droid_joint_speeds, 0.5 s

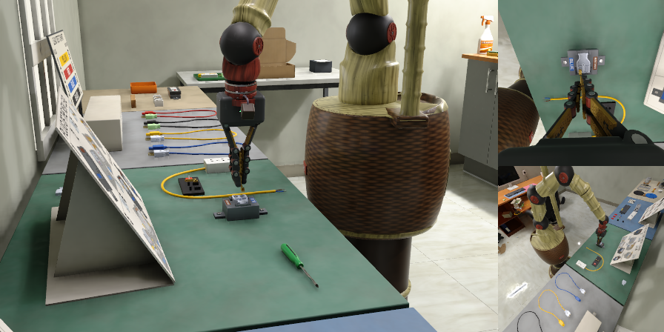R joints -50 16 37 93 -8 38 133, 386 382 75, 2 -10 -99, 98 21 0, 0. Torso joints 241. Base. Camera 377 1470 419, -1 -96 -29, -100 1 -1

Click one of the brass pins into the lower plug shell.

[0.00, 0.03, 0.01, -0.02, -0.01, -0.02, 0.01, 1.00, 0.000, 0.000, 0.000, 0.000]
